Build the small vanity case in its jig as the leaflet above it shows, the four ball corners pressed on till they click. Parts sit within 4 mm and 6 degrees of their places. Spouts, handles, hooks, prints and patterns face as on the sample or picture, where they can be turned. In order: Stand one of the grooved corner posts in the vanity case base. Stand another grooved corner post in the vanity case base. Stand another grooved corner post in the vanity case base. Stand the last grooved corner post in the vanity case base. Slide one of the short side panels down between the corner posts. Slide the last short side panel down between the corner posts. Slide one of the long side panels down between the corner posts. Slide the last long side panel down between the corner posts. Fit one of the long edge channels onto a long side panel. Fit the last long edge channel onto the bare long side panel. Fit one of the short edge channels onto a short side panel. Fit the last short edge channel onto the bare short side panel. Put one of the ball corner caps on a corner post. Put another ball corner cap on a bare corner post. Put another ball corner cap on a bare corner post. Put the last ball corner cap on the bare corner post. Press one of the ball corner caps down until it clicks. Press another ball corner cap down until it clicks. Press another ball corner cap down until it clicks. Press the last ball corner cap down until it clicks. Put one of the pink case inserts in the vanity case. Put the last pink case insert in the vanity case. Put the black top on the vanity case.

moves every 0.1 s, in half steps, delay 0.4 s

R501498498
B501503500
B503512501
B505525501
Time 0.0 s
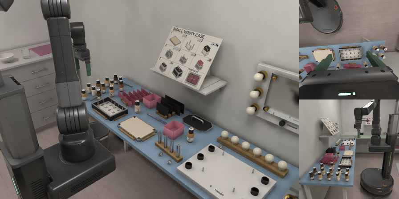C530 R409647582500600500432500574110e415544501

B508537502
R498502503 B510547502
B512555503
B513561503
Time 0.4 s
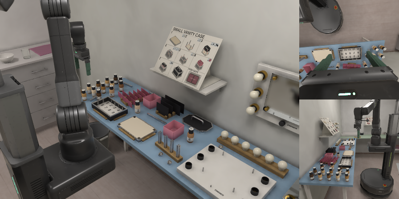C530 R408646585500600500432500574110e414544503

B514563503
B514564503
B514562503
B513558502
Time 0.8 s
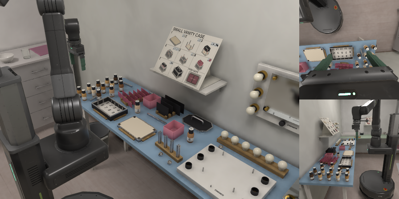C530 R396647603500600500432500573110e404544520

B511550502
B509541502
B507531502
B505520501
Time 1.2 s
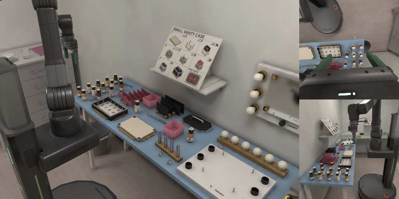C530 R381647628500600500431500573110e390544544

hold
hold
hold
hold
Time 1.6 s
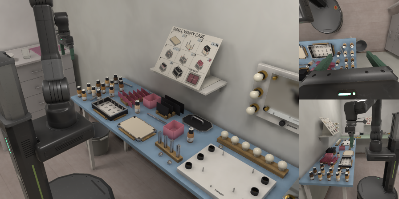C530 R372647642500600500431500572110e380544559

hold
hold
hold
R503498495
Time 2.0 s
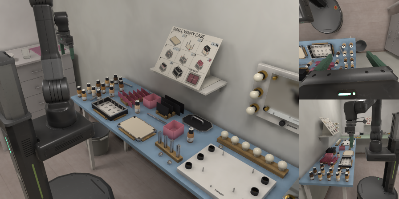C530 R371647642500600500431500572110e379544561

R520498482501500498500
R540498464502500497500
R558496448505500496500
R569494439505500496500
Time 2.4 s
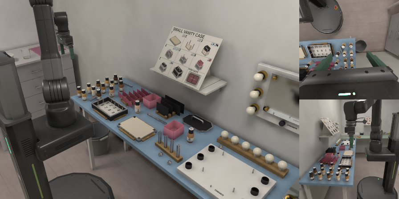C530 R371647642500600500431500572110e379544561

R578494430505500496500
R583494426505500493500
R587494424505500493500
R587494424505502493500
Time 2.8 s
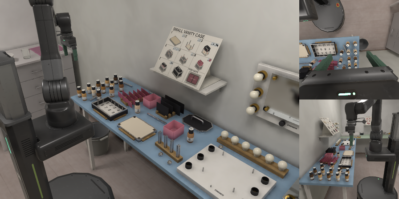C530 R380646635502600503431500572110e382542555

R585494423505502493500
R585494423506500492500
R587494424506500492500
R588494422505500493500
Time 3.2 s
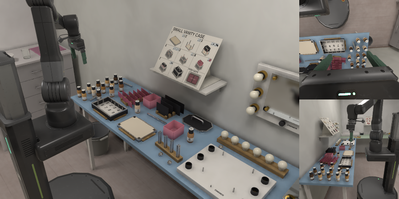C530 R398645619506600506431499572110e387540539

R587494424505500493500
R587494424505500493500
R589494425505502493500
R589496425506502492500
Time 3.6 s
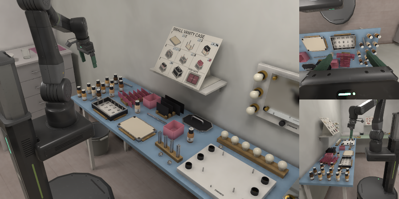C530 R414644605510599510431499572110e387540522

R589494425506500492500
R587494424503500492500
R589494425503502492500
R589494425505502493500
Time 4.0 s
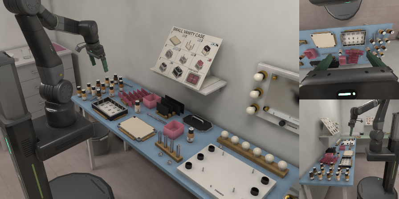C530 R432643588513598514431499572110e380541512

R589494425505500493500
R587494427505500493500
R580494434503500492500
R571496440502502494500
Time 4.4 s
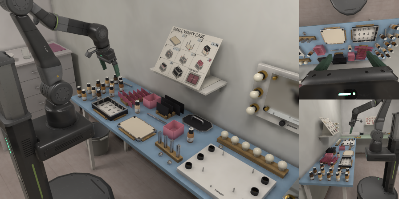C530 R452642570519596519431499573110e372542515

R559496451503502495500
R546496462
R528498478
hold
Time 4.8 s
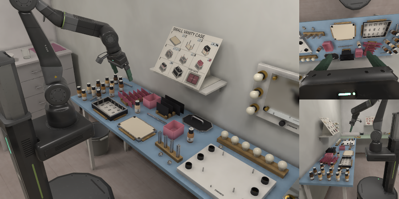C530 R469641555523595522431499573110e375540526

hold
hold
hold
hold
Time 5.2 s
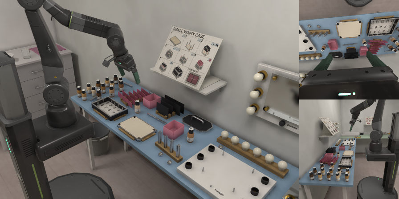C530 R477640548524594524432499573110e382539530

R500504500
R500514500e498516499
R500526500e496530499
R499536502e496540499
R499544502e500542500
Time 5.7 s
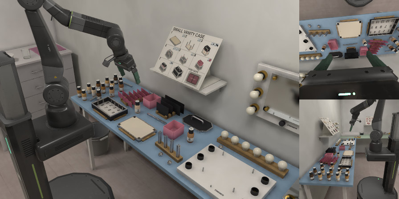C530 R477640548524594523432500573110e382539530

R500554500e504544501
R500554500e504544501
R500548500e500544500
R499544502e500544500
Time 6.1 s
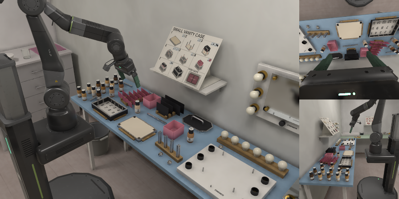C530 R477647548524594523432500573110e382545530

R499540502e498542499
R500542500e498542499
R500542500e498544499
R500544500e498544499
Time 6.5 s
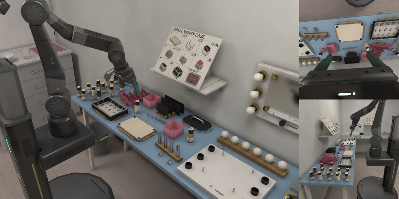C530 R477658548524594523432500573110e383554530

R500542500e498544499
R500544500e498544499
R499546502e500544500
R499544502e498544499
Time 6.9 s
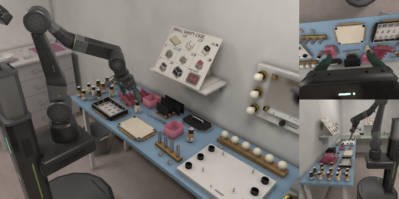C530 R477667548524594523432500573110e383564530

R500542500e498544499
R500544500e498544499
R500544500e498544499
R499542502e498544499
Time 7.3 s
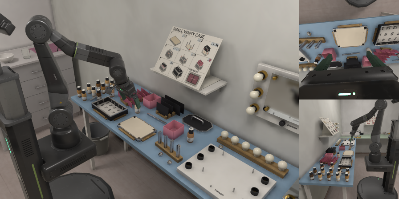C530 R477676548524594523432500573110e383573530

R500538500e496542499
R500530500e492542497
R500520500e492530497
hold
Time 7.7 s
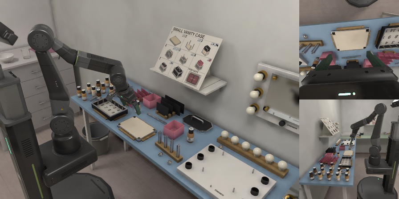C530 R477686548524594523432500573110e383583530

hold
hold
hold
hold
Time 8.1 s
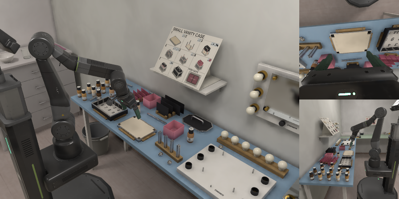C530 R477692548525594523432500573110e382591530

R515502486500500500460
R533502470499500502460
R556504451498502503460
R571504440495502504500
R582504431495504504460
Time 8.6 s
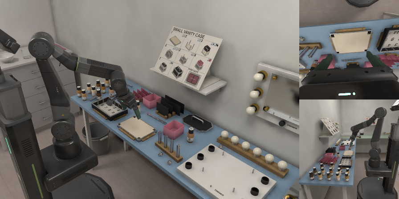C530 R477692548524594523432500573110e382591530

R585504427495504504460
R584504425494504505473
R585502427494502505500
R585502427494502505500
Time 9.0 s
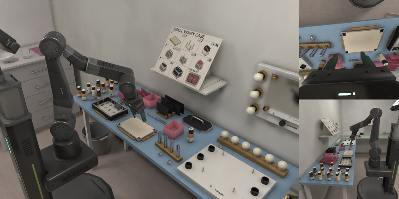C530 R488693539523595522432499574072e394591532

R583504426494504505500
R583504426491506506500
R583504426491506506500
R580506431
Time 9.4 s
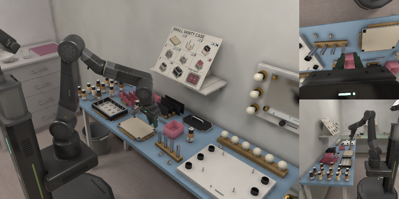C530 R508693521519597518434499575027e414594531

R572506438
R555506453497500500500
R536506469
R516504484
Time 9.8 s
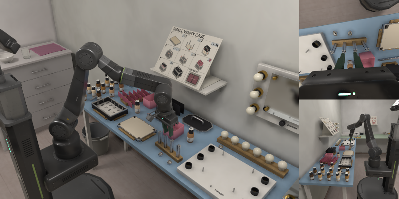C530 R526694505514598512437500577027e434601526

hold
R499498502501500498500
hold
hold
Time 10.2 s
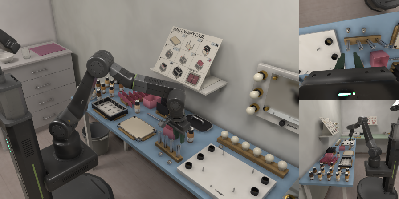C530 R537696496513599511437500577027e446609521

R497500500
hold
R497506500
R494518501
R492530501
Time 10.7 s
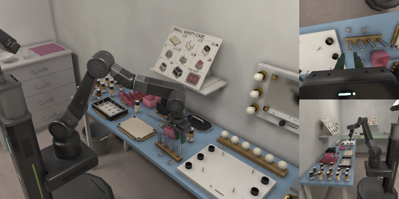C530 R537696496514598511437500577027e447609521

R493534500
R497536500
R497536500
R499532502
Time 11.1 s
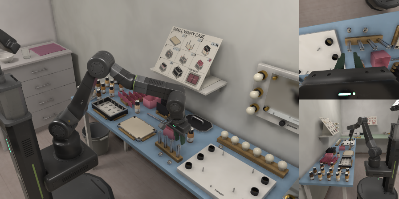C530 R537698496514598511437500577027e447609521

R497528500
R497520500
hold
R500500500
